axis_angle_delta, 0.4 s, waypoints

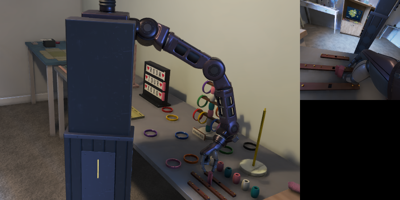R -116 -452 38, -42 -4 -91, -11 99 1, 12, tips 13 22 104, 12 57 105, 6 37 62, -8 34 56, -18 33 50. Base. Camera -1212 -152 738, 94 -3 -35, -1 -100 6

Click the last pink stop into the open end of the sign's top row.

position: -1.2 -0.2 -1.8; rotation: -0.97 0.04 -0.24 0.2; gripper: 1.2; thumb: -0.1 -0.1 0.0; index: 0.0 0.0 0.0; middle: 0.0 0.0 0.0; ring: 0.0 0.0 0.0; little: 0.0 0.0 0.0
base: 0.0 0.0 0.0
